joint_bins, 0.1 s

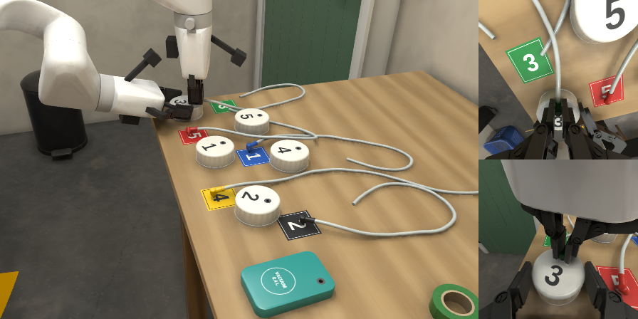R joints 92 57 -57 105 -97 18 160, 597 58 29, 95 -1 -32, -1 -100 0, 73. L joints 30 40 -5 79 4 62 -2, 635 48 56, 0 0 -100, -43 -90 0, 10. Camera 355 -819 503, 34 75 -57, 92 -40 2

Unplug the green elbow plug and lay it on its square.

128 128 128 128 128 128 128 174 128 126 128 128 128 128 128 1
